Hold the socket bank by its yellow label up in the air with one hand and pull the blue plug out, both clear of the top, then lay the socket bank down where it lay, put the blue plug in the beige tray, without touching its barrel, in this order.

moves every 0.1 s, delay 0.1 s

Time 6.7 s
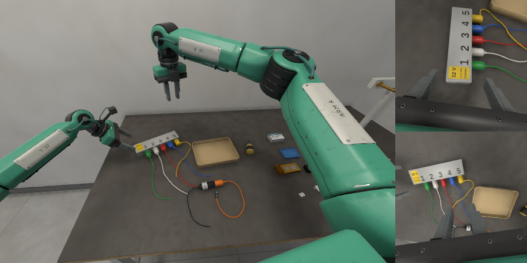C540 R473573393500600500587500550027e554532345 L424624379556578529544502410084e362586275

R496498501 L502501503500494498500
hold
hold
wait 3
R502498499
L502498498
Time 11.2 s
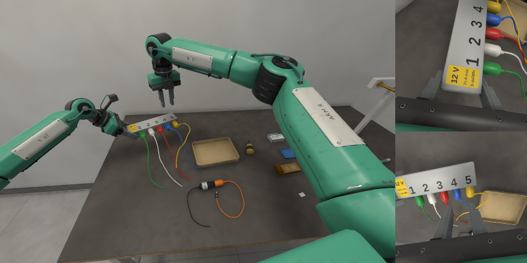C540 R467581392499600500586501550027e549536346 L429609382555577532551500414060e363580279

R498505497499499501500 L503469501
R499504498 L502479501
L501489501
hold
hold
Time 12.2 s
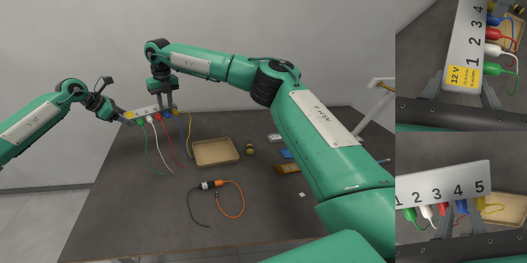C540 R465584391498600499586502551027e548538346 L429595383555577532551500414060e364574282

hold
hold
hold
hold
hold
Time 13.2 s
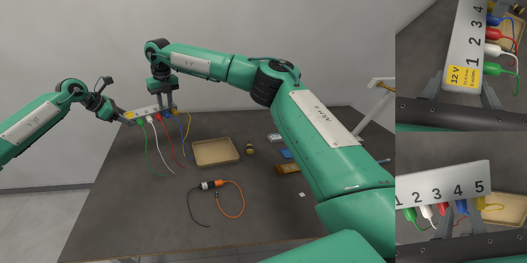C540 R465584391498600499586502551027e548538346 L429595383555577532551500414060e364574282

hold
hold
hold
hold
hold
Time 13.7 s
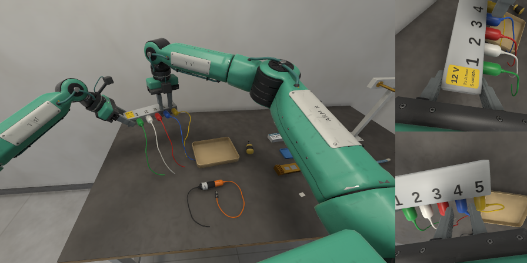C540 R465584391498600499586502551027e548538346 L429595383555577532551500414060e364574282

hold
hold
hold
hold
hold
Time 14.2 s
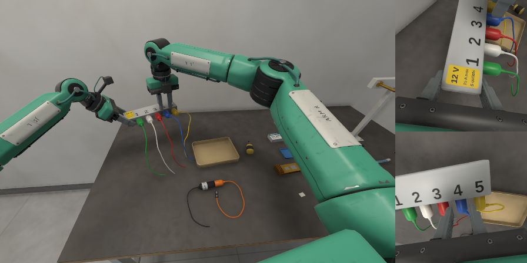C540 R465584391498600499586502551027e548538346 L429595383555577532551500414060e364574282

hold
hold
R502505498501500500500
R502512497
R502515498
R502514499
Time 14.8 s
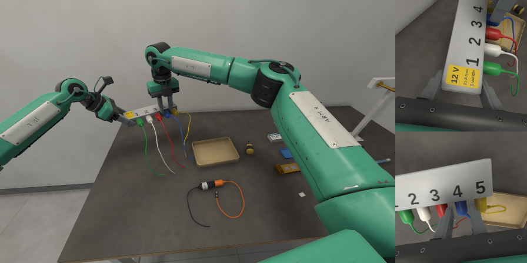C540 R465587391498600500586502551027e549539346 L429595383555577532551500414060e364574282

R501513498
R501510498
R501505499
hold
hold
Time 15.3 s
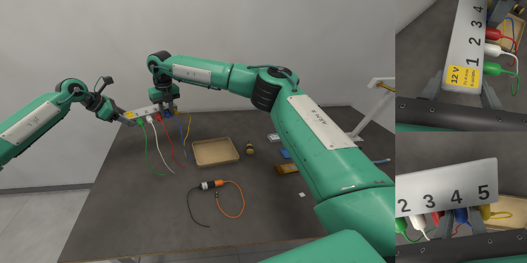C540 R465593391498600500586502551027e550542347 L429595383555577532551500414060e364574282

hold
R501499498500500499472
hold
hold
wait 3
R503498498505500494500 L501498499501498499500
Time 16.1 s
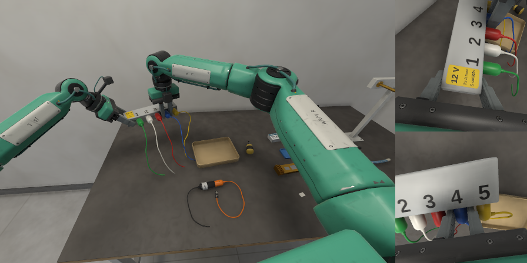C540 R465593391499600499586501551022e549542347 L429595383555577532551500414060e364574282

R504498497509500487500 L501498499501496499500
R504498495510500483500 L499497499500496499500
R504499495508500485500 L498498500500495499500
R503499496501500497500
R502500496494500509500
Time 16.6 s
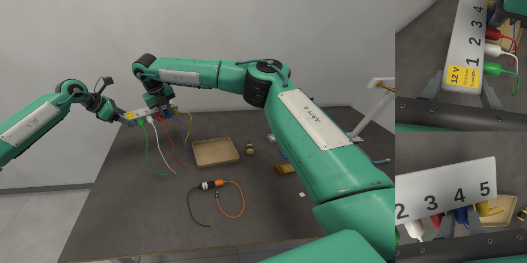C540 R467593390519597513584477549022e542537345 L430595382555577533551500414060e363574282

R503500496490500515500
R502499495489500517500
R501499495489500517500 L498497502
R500499495490500517500
R500499495489500517500
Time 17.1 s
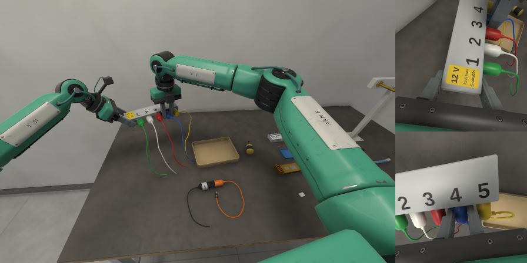C540 R466593389492600496586509551022e553543347 L430595382555577533552499414060e363574281

R501498495490500515500
R502499496498500503500
R503499496505500490500
R502499495509500484500 L496498501
R502499496510500483500
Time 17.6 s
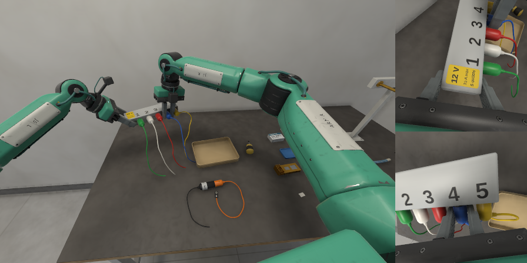C540 R467593388486599493585515550022e557547348 L430595382556576533551499414060e363574281

R503499497509499483500e475483496
R504499497509499483500
R504499497510500482500
R504499497509500485500
R502498496501499497500
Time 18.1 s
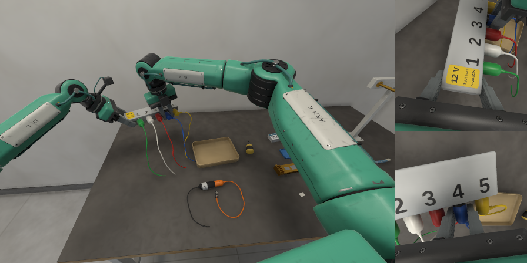C540 R467593388518598511585479549022e545538346 L430595382556576533551499414060e363574281

R502499495494500509500
R503500496490500515500
R502499496489500517500
R501499495489500517500
R500499494489500517500
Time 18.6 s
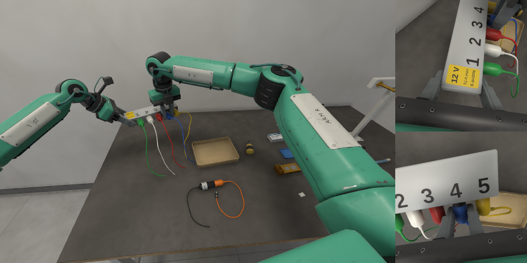C540 R467593388498600500586502551022e551541347 L430595382555577533551499414060e363574281

R500498495489500517500
R501498495491500515500
R502499496498500503500
R503499496505500491500
R502499495509500484500
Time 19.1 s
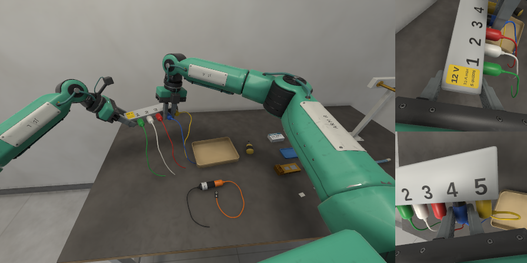C540 R467593387480597490584522549022e560548347 L430595382556576533551499414060e363574281

R502499496510499483500
R503499497509499483500
R504499497508499484500
R504498497506500489500
hold
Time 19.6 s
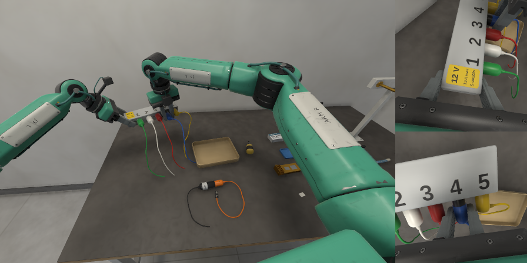C540 R468593387510599507586488550022e550540347 L430595382556576533552499414060e363574281

hold
hold
hold
hold
hold
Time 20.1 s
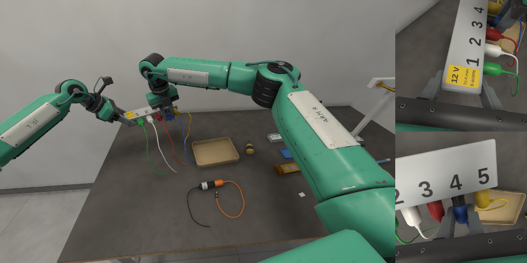C540 R468593386511599508585486550022e549539346 L430595383555576534553499415060e363574281

hold
hold
R501499498
hold
hold
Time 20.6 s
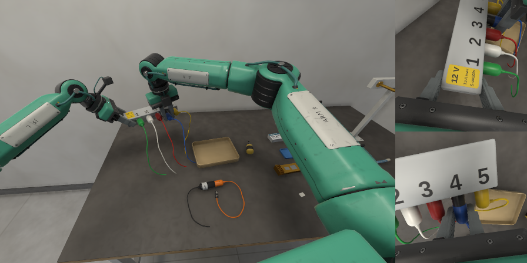C540 R468593387511599508586486550022e549539346 L430595383555576534553499415060e363574281

hold
R503499494497500504500
R506499489495500507500
R510499483495500508500
R513498480495500508500e527503501 L502499499
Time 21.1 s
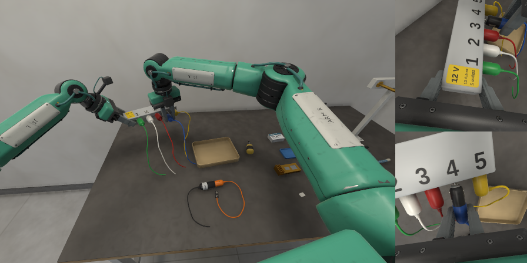C540 R470593384505600503586494551022e553540347 L429595383554577535556500417060e363574281

R514497481497500505500e523501500 L501505498
R517495483499500502500 L499514497501501500500
R526490487 L498525497
R538484491 L498533498500501499500
R545485493 L499539498500501499500
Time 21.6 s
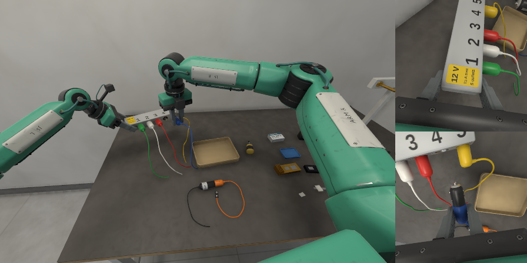C540 R480590375498600500586501551022e568539346 L429604382554577535554500416060e363577280

R548488493499500499500 L500541498501501500500
R548490493 L499543498
R547491493e538498488 L499543499
R546492493e538498486 L500541499
R544492493e536500485 L501536499
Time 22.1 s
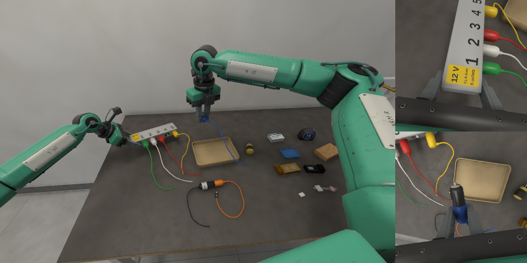C540 R503585372499600500586501551022e591538340 L427625382554577534554501416060e364588277

R534494494 L500527499
R522495496 L499518499
R510497498500501499500 L499511499
L499510498
R500499499
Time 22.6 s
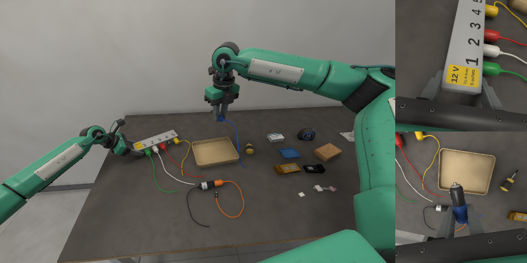C540 R519583370499600500587501550022e605538335 L427640382555575535554500416059e366594276

L500502499499501502500
hold
hold
hold
hold
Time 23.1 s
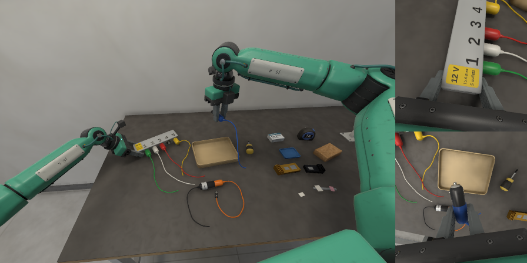C540 R519583370500600500587501550022e605538335 L427641382555576535553500415060e366595275

hold
R499499499
hold
hold
hold
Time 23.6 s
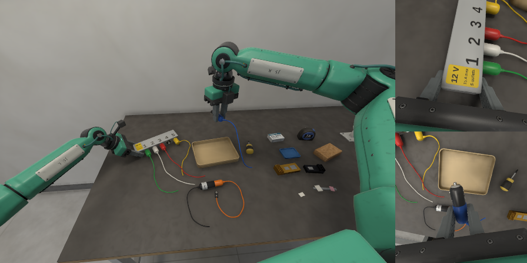C540 R518582370500600500587501550022e604538335 L427641382555576535553500415060e366595275

hold
hold
hold
hold
hold
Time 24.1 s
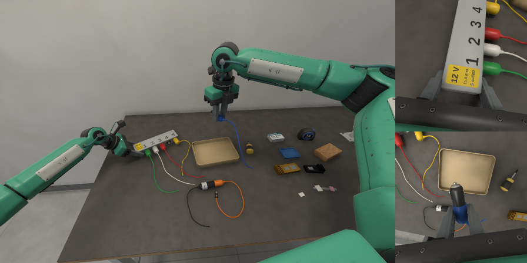C540 R518583370500600500587501550022e604538335 L427641382555576535553500415060e366595275

hold
hold
hold
hold
hold
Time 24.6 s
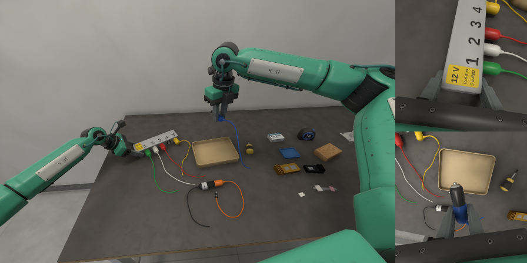C540 R518583370500600500587501550022e604538335 L427641382555576535553500415060e366595275

hold
hold
hold
hold
hold
R500509501 L500500498499500502526
